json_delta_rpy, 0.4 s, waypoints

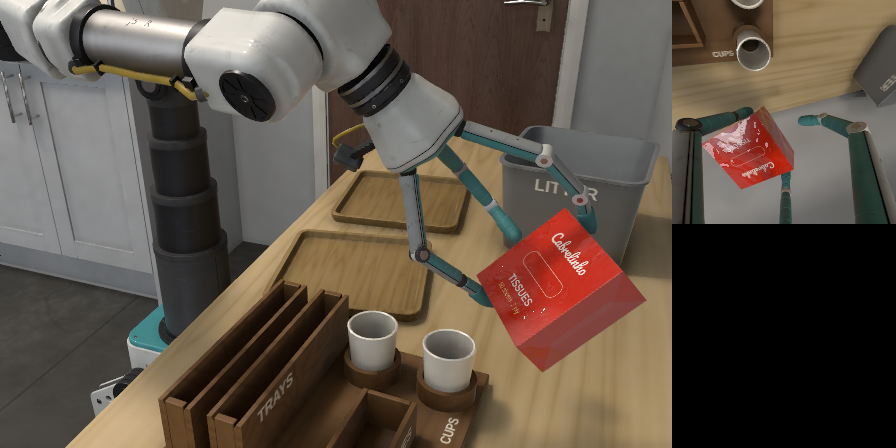R 742 -513 198, 61 26 -75, 39 72 57, 91, tips 0 -59 199, 27 16 198, -54 35 199. Base. Camera 778 -1090 497, -33 84 -44, 93 36 -1

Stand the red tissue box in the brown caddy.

{"arm": {"position": {"x": 1.5, "y": -60.3, "z": 20.1}, "rotation": {"roll": 32.0, "pitch": 0.2, "yaw": -30.7}, "grip": 0.43, "thumb": {"thumb_x": 0.0, "thumb_y": 19.6, "thumb_z": -0.9}, "index": {"index_x": -0.2, "index_y": -0.1, "index_z": 0.0}, "middle": {"middle_x": 18.8, "middle_y": -26.6, "middle_z": -1.9}}, "base": {"forward": 0.0, "left": -0.1, "turn_left": 0.0}}
